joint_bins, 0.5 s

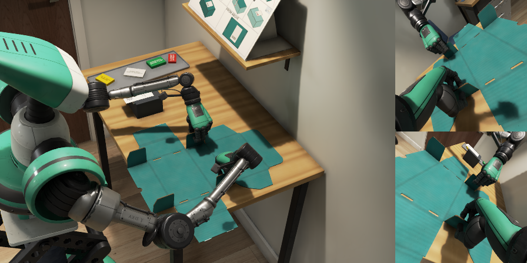R joints 60 27 -42 71 81 -84 -63, 566 -111 38, 0 1 -100, 0 100 1, 0, tips 18 33 107, 20 49 106, 6 48 66, -10 43 56, -22 42 51. L joints 58 23 -36 71 75 -87 -63, 569 102 39, 1 0 -100, 0 100 0, 0, tips 18 -33 107, 21 -49 107, 6 -48 67, -10 -42 56, -22 -42 51. Torso joints 224. Base. Camera -45 -1075 1255, 35 66 -66, 89 -45 2

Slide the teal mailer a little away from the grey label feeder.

128 128 128 128 128 128 128 51 127 119 128 127 142 129 128 125 132 129 125 132 128 127 130 128 128 128 128 128 128 128 48 127 136 128 126 114 129 128 130 132 128 129 131 128 129 131 128 128 128 128
